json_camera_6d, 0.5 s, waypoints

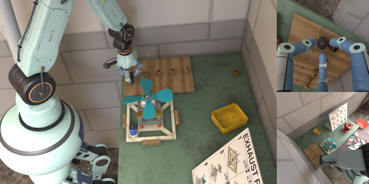R -36 -69 1367, 11 63 77, 5 -77 63, 33, tips 0 -24 147, 21 12 147, -21 12 147. Base. Camera 1035, -10 -64 -77
{"arm": {"position": [-0.036, -0.069, 1.367], "rotation": [-0.993, 0.033, 0.116, 0.048, -0.773, 0.633], "gripper": 0.033, "thumb": [0.000, -0.024, 0.147], "index": [0.021, 0.012, 0.147], "middle": [-0.021, 0.012, 0.147]}, "base": [0.000, 0.000, 0.000]}

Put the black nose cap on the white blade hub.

{"arm": {"position": [-0.034, -0.062, 1.375], "rotation": [-0.992, 0.035, 0.118, 0.047, -0.778, 0.626], "gripper": 0.032, "thumb": [0.000, -0.022, 0.147], "index": [0.019, 0.011, 0.147], "middle": [-0.019, 0.011, 0.147]}, "base": [0.000, 0.000, 0.000]}
